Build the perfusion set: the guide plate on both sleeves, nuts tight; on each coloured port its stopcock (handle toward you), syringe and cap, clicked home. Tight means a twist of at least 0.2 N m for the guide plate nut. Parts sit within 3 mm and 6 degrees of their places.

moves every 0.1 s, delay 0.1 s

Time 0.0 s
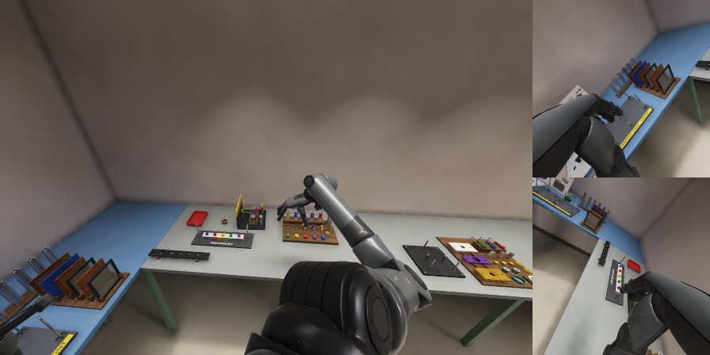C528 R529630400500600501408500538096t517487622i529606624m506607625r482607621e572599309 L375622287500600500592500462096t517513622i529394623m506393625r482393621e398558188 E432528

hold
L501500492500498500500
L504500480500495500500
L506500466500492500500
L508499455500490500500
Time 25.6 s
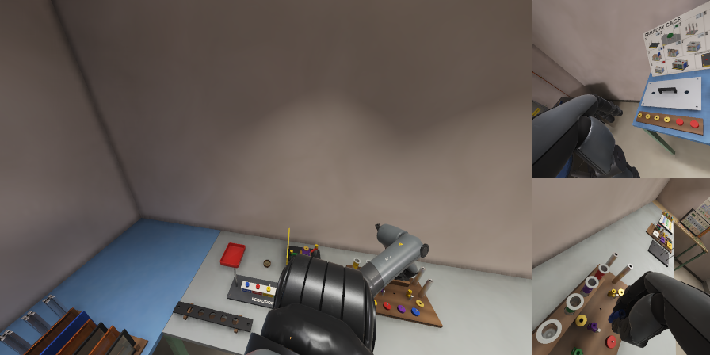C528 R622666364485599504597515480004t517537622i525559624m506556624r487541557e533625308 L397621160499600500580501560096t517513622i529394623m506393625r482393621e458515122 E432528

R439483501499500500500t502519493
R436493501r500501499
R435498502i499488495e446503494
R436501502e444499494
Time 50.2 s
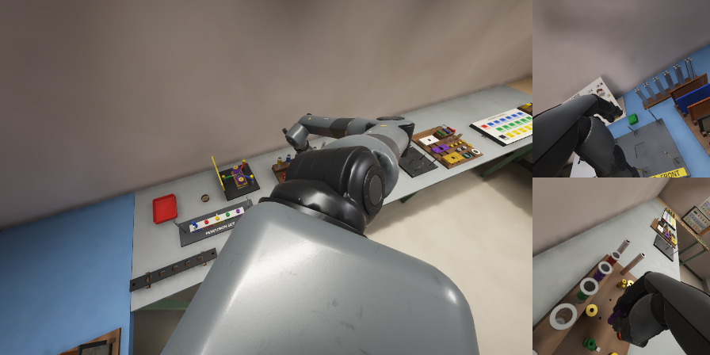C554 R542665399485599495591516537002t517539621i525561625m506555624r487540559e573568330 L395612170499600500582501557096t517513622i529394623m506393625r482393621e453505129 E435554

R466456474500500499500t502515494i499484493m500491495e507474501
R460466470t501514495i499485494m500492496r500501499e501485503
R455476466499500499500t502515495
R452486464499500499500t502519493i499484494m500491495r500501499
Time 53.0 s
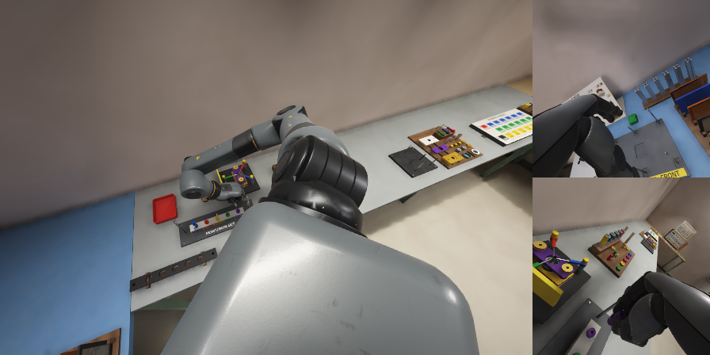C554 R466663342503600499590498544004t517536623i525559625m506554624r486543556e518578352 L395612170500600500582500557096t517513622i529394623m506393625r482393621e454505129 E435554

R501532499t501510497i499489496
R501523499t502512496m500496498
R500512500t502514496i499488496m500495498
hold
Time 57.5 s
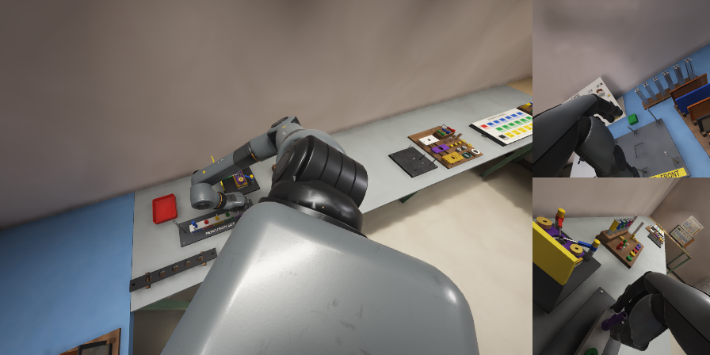C554 R466676341499600500590501545018t516528623i525564625m506560624r487541559e516583349 L395612170500600500582500557096t517513622i529394623m506393625r482393621e454505129 E435554

R495486503t500502500m500507501r500499505
R495493504t500502500m500506501r500501504
hold
Rr500500501
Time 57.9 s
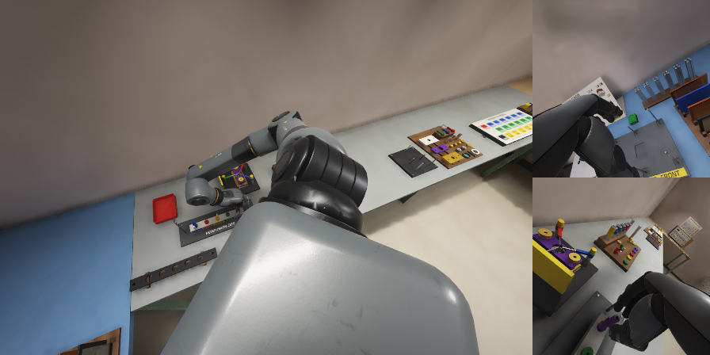C554 R465671342499600500590501544019t516529624i525565625m506565624r487540566e515582350 L395612170500600500582500557096t517513622i529394623m506393625r482393621e454505129 E435554

hold
Rt500503500i500496500m500499501
Rt500505500i499494500m500496500
Ri499494500m500495500
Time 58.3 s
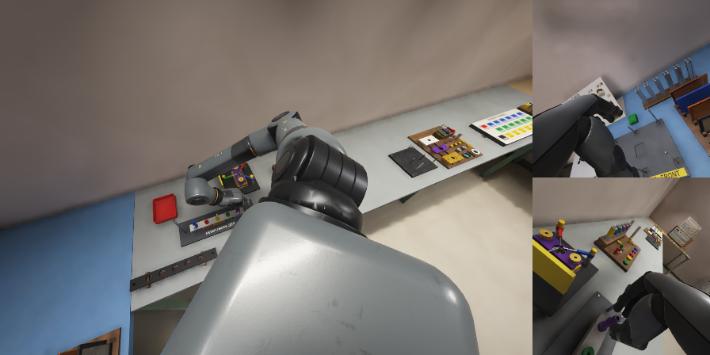C554 R465671342500600500590500544014t516531624i525562625m506564625r487540566e515582350 L395612170499600500582500557096t517513622i529394623m506393625r482393621e454505129 E435554

Rt500504500i499493500m500494500
Rt500504500i499493499m500495500
Rt500504500i499493499m500494500
Rt500504500m500494500
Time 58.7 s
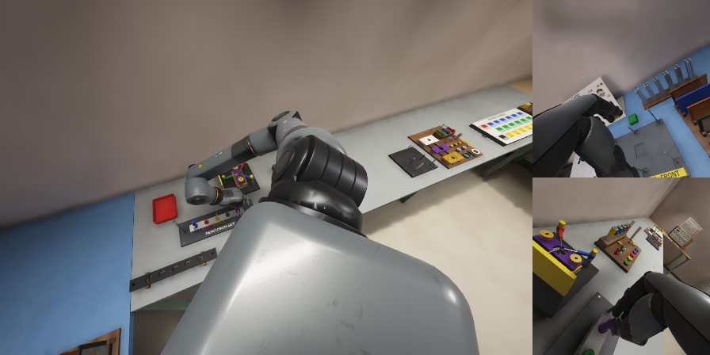C554 R465671342500600500589500545003t517536624i524554625m506558625r487540566e515581350 L395612170499600500582500557096t517513622i529394623m506393625r482393621e454505129 E435554

Rt500504500i500498500m500494500
R501501500t500505500
R503504500t501505498i500497499m500497498
R505507499t503519492i499490496m500491495r500500498
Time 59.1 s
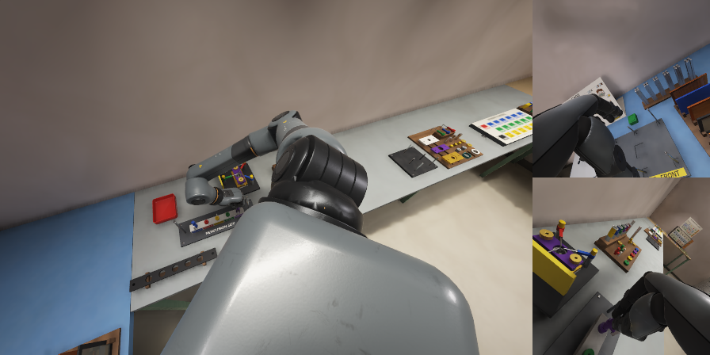C554 R465672342500600500589500545000t517540624i524552625m506551625r487540566e515582350 L395612170499600500582500557096t517513622i529394623m506393625r482393621e454505129 E435554

R501507499t504525488i499486494m500488493r500500497
R496506500t502516494i499491496m500493497r500500497
R496509501t505529485i499484492m500489493r500500497
R498513501t508541473i498476487m500483488r500500497
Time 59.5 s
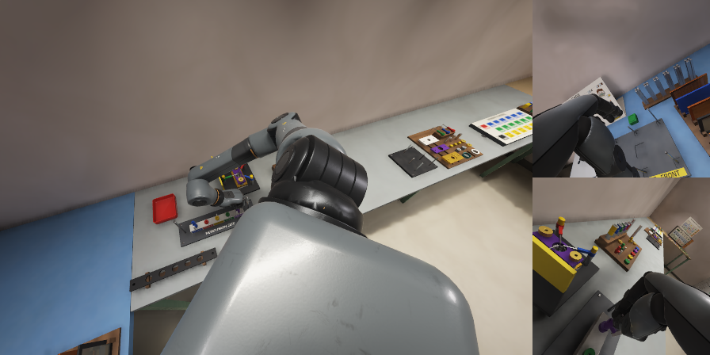C554 R464674342500600499589501545000t516543622i524550624m506547622r487540563e514583350 L395612170499600500582500557096t517513622i529394623m506393625r482393621e453505129 E435554

R501516501r500500497
R502517502i498481489r500500497
R503515501t508538475m500484490
Rr500501498
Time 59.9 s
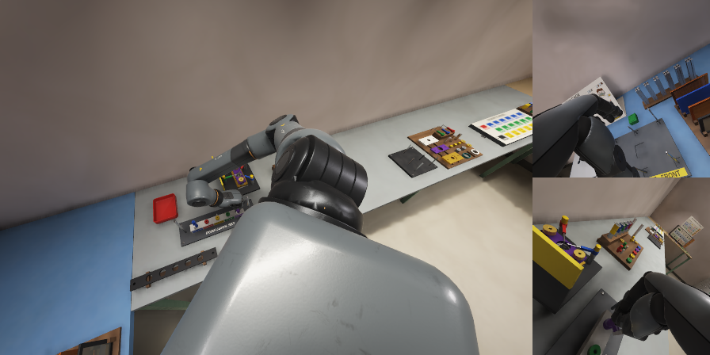C553 R463675343499600500590501545000t515546621i523546623m506547621r487540559e513584350 L395612170499600500582500557096t517513622i529394623m506393625r482393621e453505130 E435554

R504511500r500501498
R504507500
R504503500r500501499
R503499500
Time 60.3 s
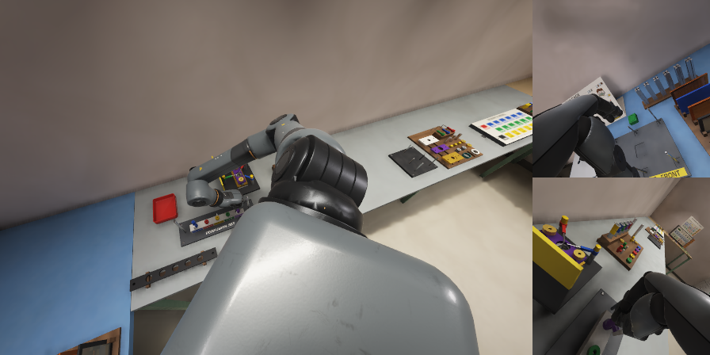C554 R464675342499600500589501545000t515546621i523546623m506547621r487541557e514583349 L395612170500600500582500557096t517513622i529394623m506393625r482393621e454505129 E435554

R502499500r500502499
Rm500483490
Ri498480489
Ri499481489
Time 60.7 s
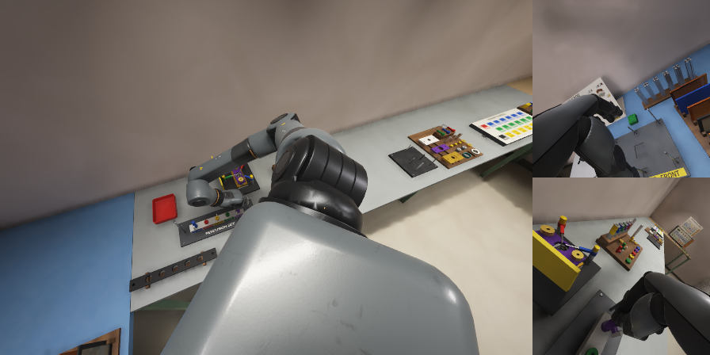C554 R465675342500600500589501545000t515546621i523546623m506547621r486543556e514583349 L395612170499600500582500557096t517513622i529394623m506393625r482393621e454505129 E435554

Rt509537476i499482489m500484490
Rt506526486i499491495m500491495r500499502
Rt503502497i501507500m500507501r500499505
Rt501483502i502518503m500518504r500497507
Rt500480502i502517502m500518504r500500506
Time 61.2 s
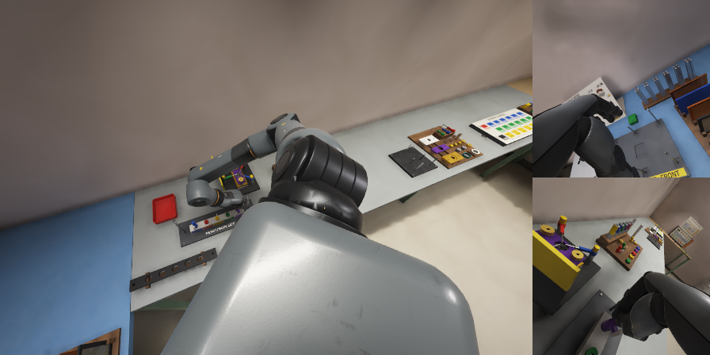C554 R465675342500600499589500545000t516544620i524555624m506553622r487541561e514583349 L395612170499600500582500557096t517513622i529394623m506393625r482393621e454505129 E435554

Rr500499505
R501499501t500492501m500511503r500499504
R501490502m500509502
R502478506t501500500i500500499
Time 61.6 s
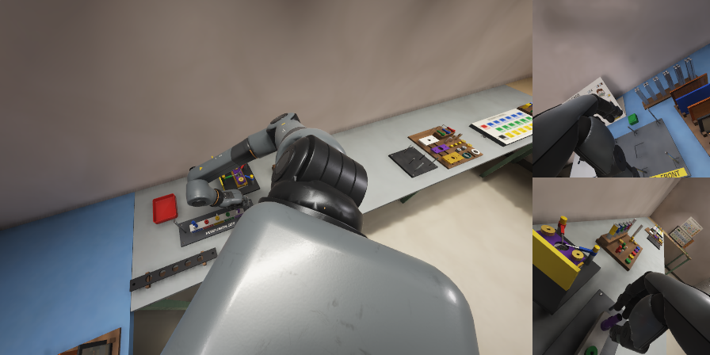C554 R465673342500600499589501545023t516526623i525567626m506565625r487540567e515582350 L395612170500600500582500557096t517513622i529394623m506393625r482393621e454505129 E435554

R504468519
R507464532500501500500t501501500i500499499
R511467543m500501500e520470510
R515472552499501500500m500497499e522469508
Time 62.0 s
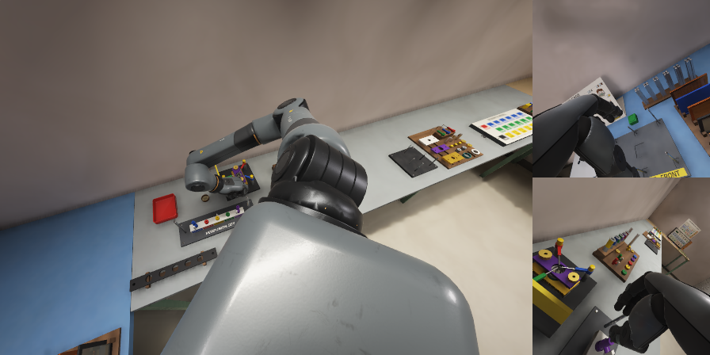C554 R467659354499600500590501544024t517527623i525566624m506570625r487540567e521571354 L395612170499600500582500557096t517513622i529394623m506393625r482393621e454505129 E435554

R522479555500502500500m500496499e523471505
R529485554500502500500
R538492550500502500500
R545497545
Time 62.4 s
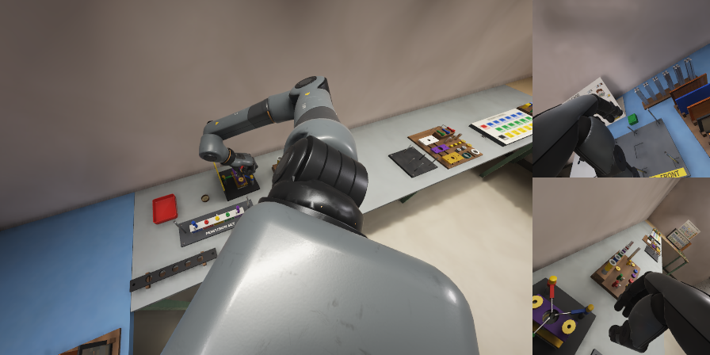C554 R480652377500600499591501542022t517527623i525566624m506566624r487540567e531559355 L395612170500600500582500557096t517513622i529394623m506393625r482393621e454505129 E435554

R551501538501502500500
R556504530
R559508521500502500500
R558512513
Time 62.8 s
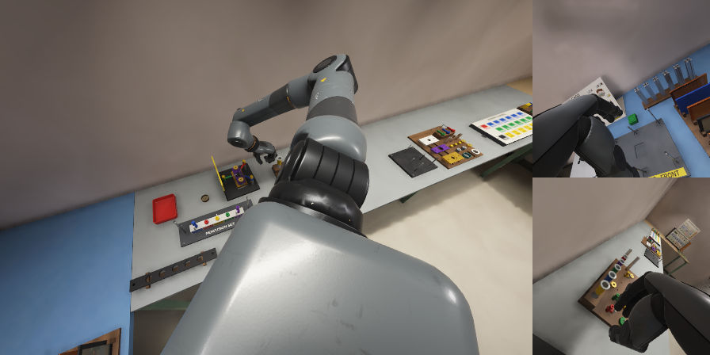C554 R503654391500600500592501540022t517527623i525566624m506566624r487540567e540548354 L395612170500600500582500557096t517513622i529394623m506393625r482393621e453505128 E435554

R552516507
R542518503501501500500
R528519501
R515517500
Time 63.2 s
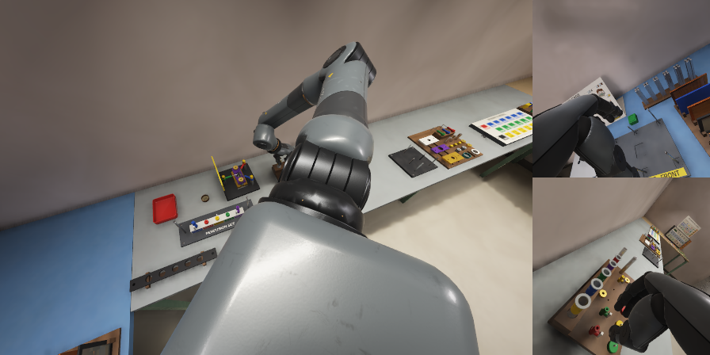C554 R521662393499600500592500539022t517527623i525566624m506566624r487540567e544546352 L395612170499600500582500557096t517513622i529394623m506393625r482393621e453505129 E435554

R506510500
R502503499
hold
hold
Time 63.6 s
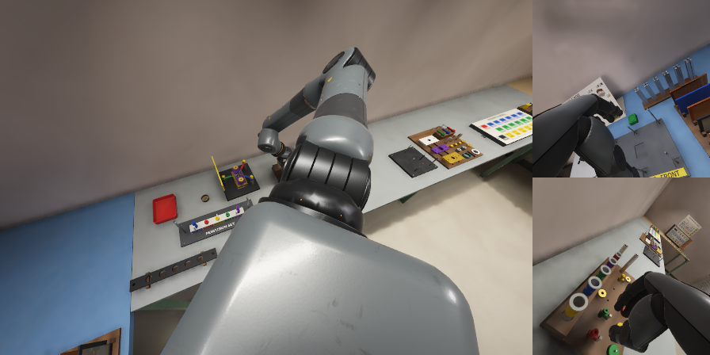C554 R523665393500600500592500538022t517527623i525566624m506566624r487540567e544547352 L395612170499600500582500557096t517513622i529394623m506393625r482393621e454505128 E435554

R496509499500501500500
R492521498500502500500
R494532498
R498537499
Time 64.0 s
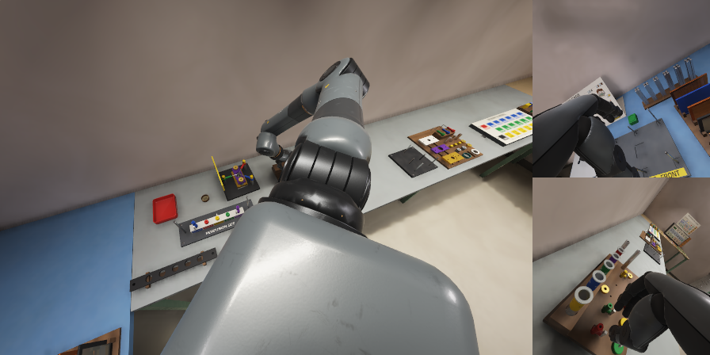C554 R521673392500600500593500537022t517527623i525566624m506566624r487540567e543556353 L395612170499600500582500557096t517513622i529394623m506393625r482393621e453505129 E435554

R500535500
R500529500
R500522499
R500516499
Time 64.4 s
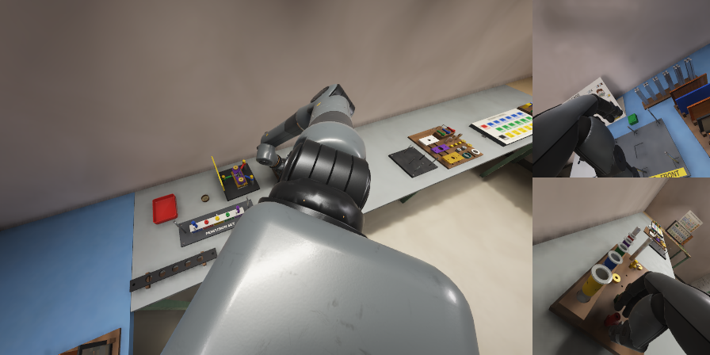C554 R521686392500600500593500537022t517527623i525566624m506566624r487540567e540567351 L395612170499600500582500557096t517513622i529394623m506393625r482393621e453505128 E435554

R500509500
hold
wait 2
R500500500t500504500i500496500m500495500
Rt500509500
